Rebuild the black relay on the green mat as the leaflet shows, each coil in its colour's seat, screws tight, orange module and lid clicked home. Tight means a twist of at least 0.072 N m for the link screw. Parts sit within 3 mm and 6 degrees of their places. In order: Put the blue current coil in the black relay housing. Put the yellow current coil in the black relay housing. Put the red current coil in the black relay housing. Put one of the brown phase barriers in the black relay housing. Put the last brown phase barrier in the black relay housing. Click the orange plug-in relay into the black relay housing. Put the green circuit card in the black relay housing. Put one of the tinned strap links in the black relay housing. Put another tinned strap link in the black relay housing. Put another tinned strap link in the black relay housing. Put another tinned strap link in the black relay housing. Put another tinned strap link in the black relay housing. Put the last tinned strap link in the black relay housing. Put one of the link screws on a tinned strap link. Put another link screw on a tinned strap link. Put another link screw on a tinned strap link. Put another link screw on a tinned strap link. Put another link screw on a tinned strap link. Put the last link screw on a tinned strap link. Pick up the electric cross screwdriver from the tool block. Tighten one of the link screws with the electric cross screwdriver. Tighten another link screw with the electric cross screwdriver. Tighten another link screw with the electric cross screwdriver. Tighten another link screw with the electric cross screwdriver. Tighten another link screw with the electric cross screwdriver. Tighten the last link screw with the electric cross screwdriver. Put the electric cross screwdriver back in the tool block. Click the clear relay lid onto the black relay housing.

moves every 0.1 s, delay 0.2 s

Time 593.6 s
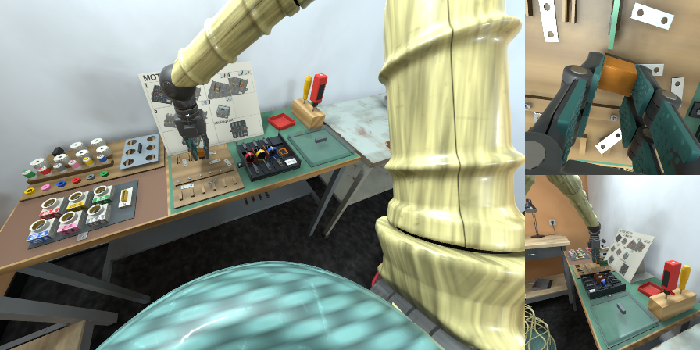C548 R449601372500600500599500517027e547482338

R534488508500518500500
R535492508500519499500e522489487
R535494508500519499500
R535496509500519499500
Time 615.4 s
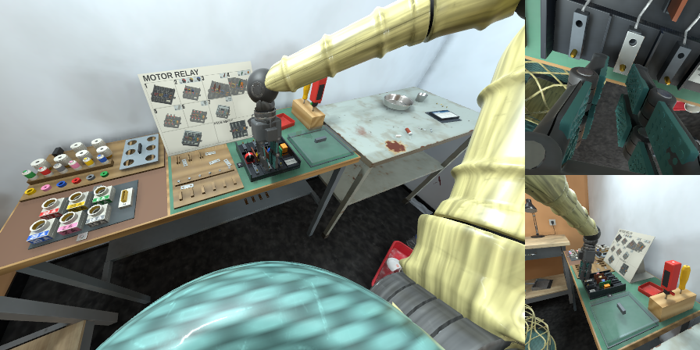C548 R504602360510597477593500537020e602495338

R450501506500498500500e452498518
R449501506500498500500e452500517
R450502505500498501500e453502515
R449502505500498501500e453503513
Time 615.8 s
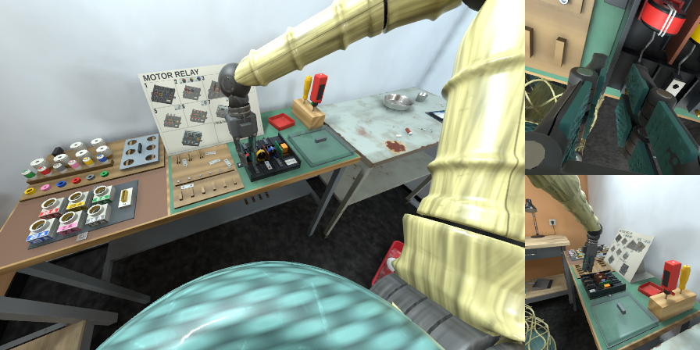C548 R484602362511597477592499540020e582494345

R449502505501498501500e454505512
R449502506501497501500e454507511
R449501506e453508509
R449502506500498500500e454509507
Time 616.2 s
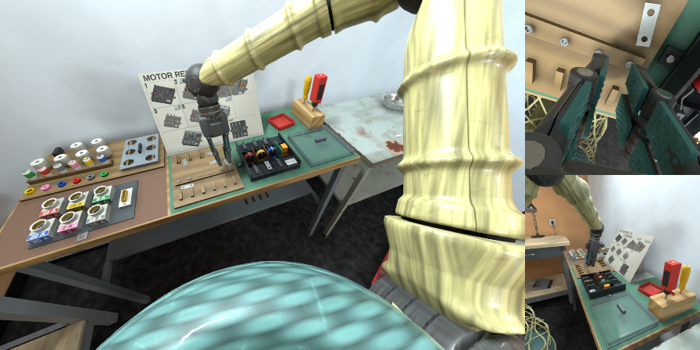C548 R464602364511597478590499543020e566496349

R450503505500498501500e454510506
R451504505501498501500e456512505
R458507505501498501500
R465511504
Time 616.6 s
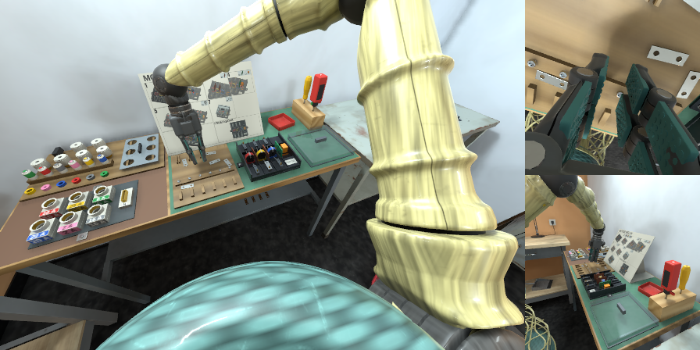C548 R440603367512597478589499546020e541501353

R478512503500499501500
R489512501
R497507501
R499502500
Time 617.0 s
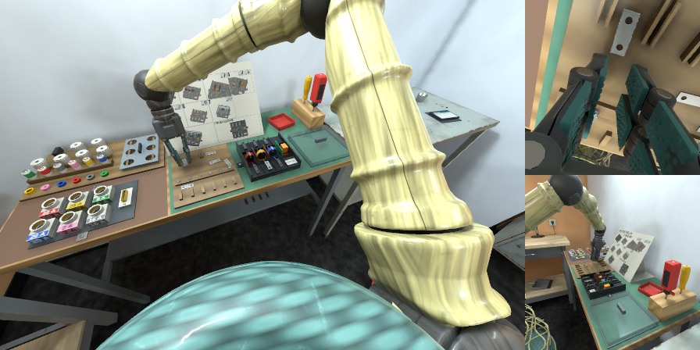C548 R430608368512597478588500548020e531505354

hold
hold
R501505500
R501510501500500499500
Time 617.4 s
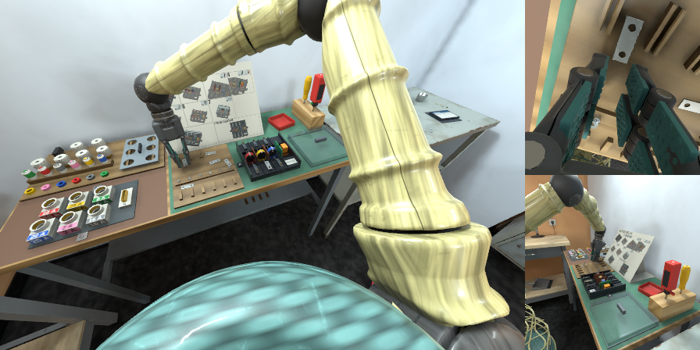C548 R429609368512597478588500548020e530506355

R500511501e498507504
R500509500
R501506500
R500503500
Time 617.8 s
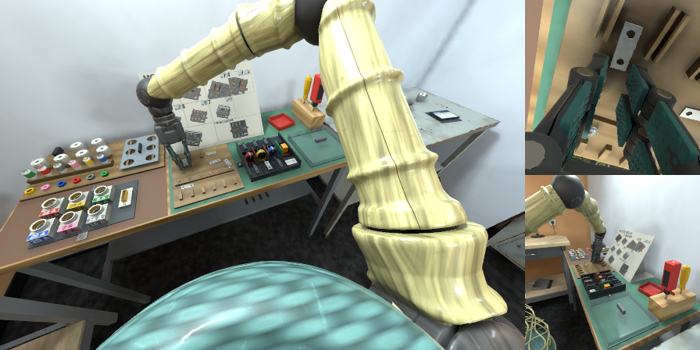C548 R429613368513597478588499548020e529507356

hold
R500502500500500500490
R500502500500500500490
R500502500500500500484
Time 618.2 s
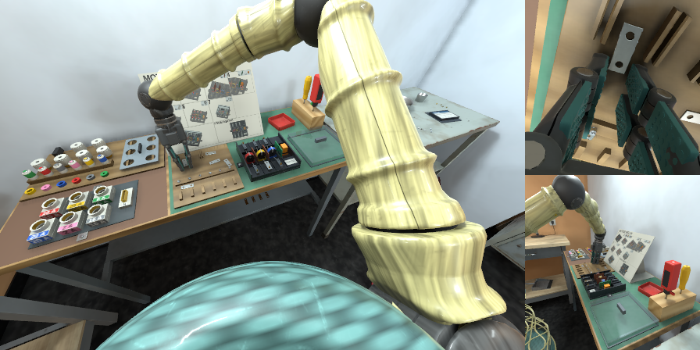C548 R429614368513597478588499548020e529508356

hold
hold
hold
R500497500
R501491500
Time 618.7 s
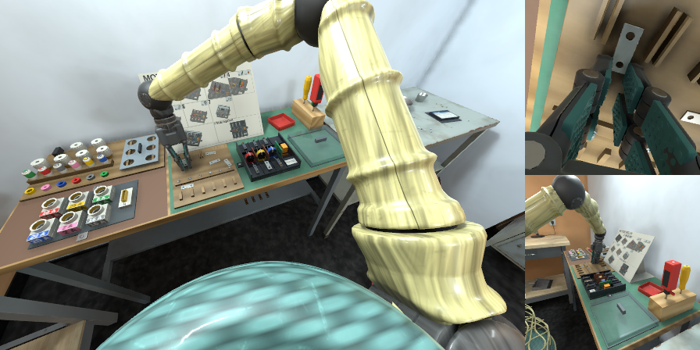C548 R429614368512597478588500548013e529508356

R506481500500501500500
R514474499e518486495
R528475497500501500500e531484495
R541480497500502500500e542483494
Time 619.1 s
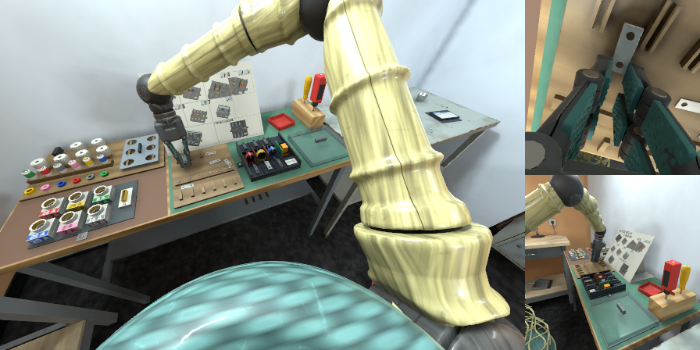C548 R432607368512597478588500547013e533504354

R549487496e547486494
R551492496499502499500e548489494
R551496497499502499500e547491494
R552498497500502499500e548492493
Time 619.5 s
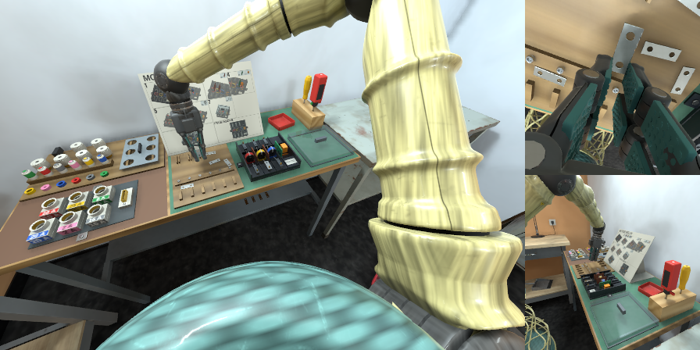C548 R449601367511597478589500545013e547498352

R552499496500502499500e548494491
R552500496e548496489
R552500497500502500500e548498487
R552500496e548499486
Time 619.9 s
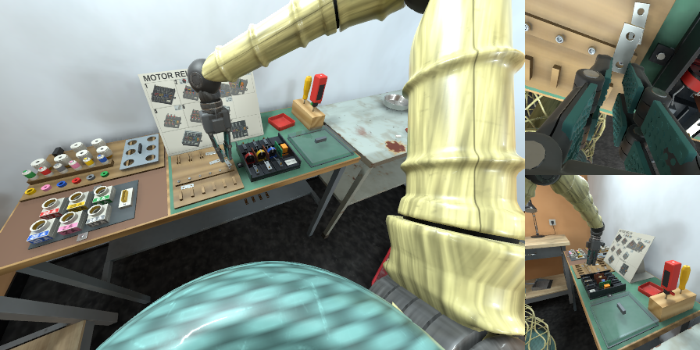C548 R474600365510597478591500542013e574495348

R552499496499502499500e547500485
R552500496e547502484
R552500496500502499500e548504482
R551500497e548506480
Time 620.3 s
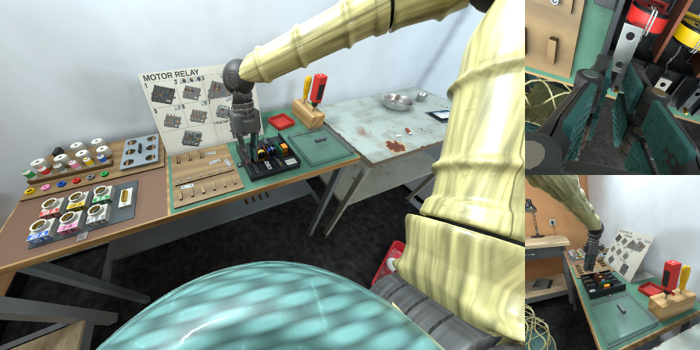C548 R497600363509597477592500539013e596495341

R545502497500501499500e541508483
R537504497500501499500e533508485
R525508498500501499500e521506491
R514509500e510505497
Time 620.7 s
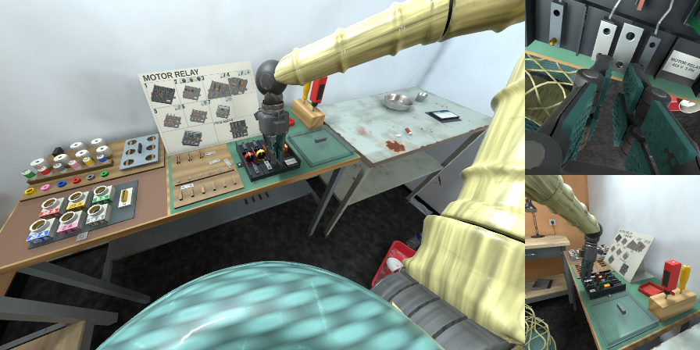C548 R514600362509597478593500538013e611498335

R506506500
R501502500
hold
hold
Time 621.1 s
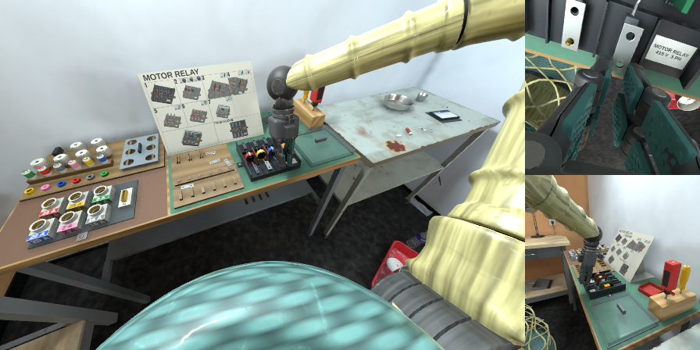C548 R520603361509597477593500537013e617500332

R500502500
R500503499
R499505499
R499506500
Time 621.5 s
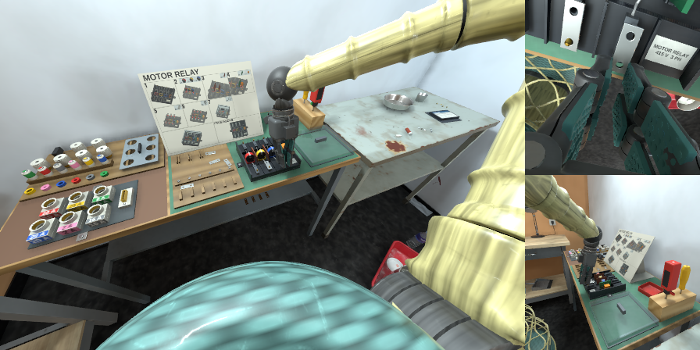C548 R520604361509597477593500537013e617500333

R500507500
R500506500500501500500
R500504500
hold
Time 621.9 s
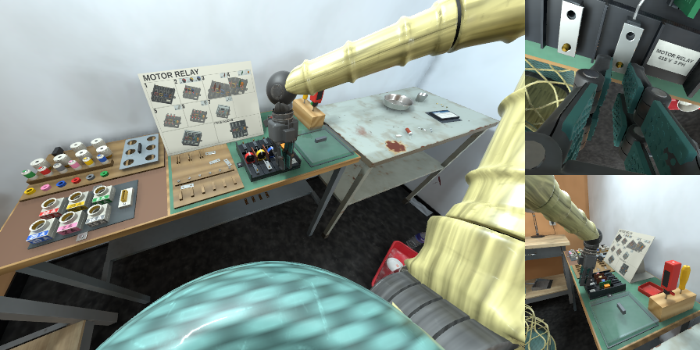C548 R520606361509597477593500537013e616500334

hold
R500500500500500500510
R500500500500500500507
hold
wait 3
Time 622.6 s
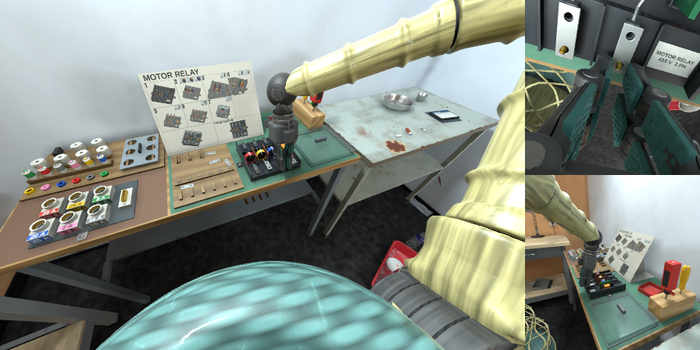C548 R520607361509597477593500536013e616500334

R499499500
R499495500
R498491500
R491486502502498501500e497496499
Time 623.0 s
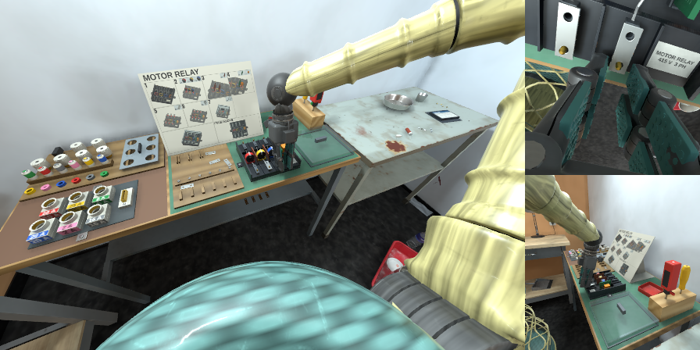C548 R520607361509597477593500536021e616500334

R481484505504497502500e490493501
R467489509507496503500e478489506
R457495512510495504500e469489510
R452498514511494505500e466490511
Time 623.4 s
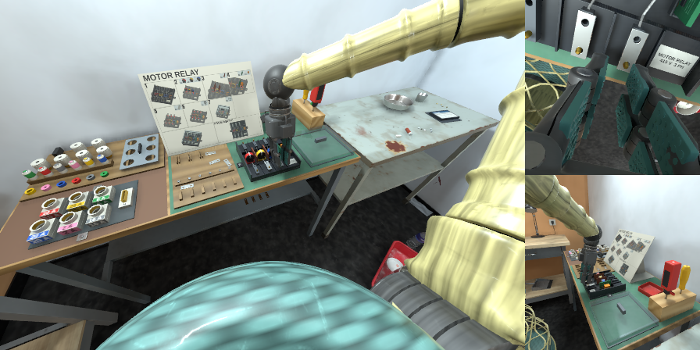C548 R514601363508598482592500539021e611497334

R452500513511494506500e466491510
R451500513511494506500e465492510
R451500514511494506500e466493509
R451502514511494507500e467495509
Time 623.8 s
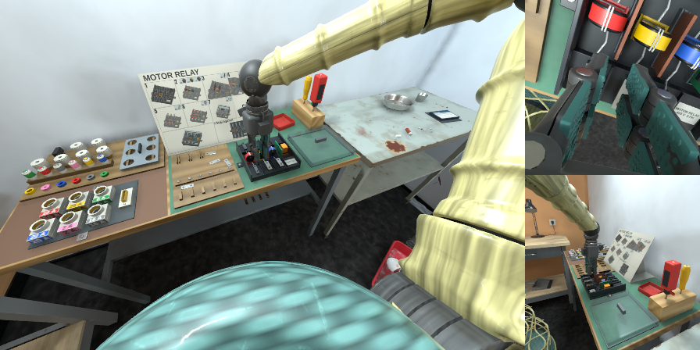C548 R496601368503600496589500546021e599494338

R453505513511494508500e468497509
R459508511510494507500e471499508
R468512509508495506500
R480514505505497504500
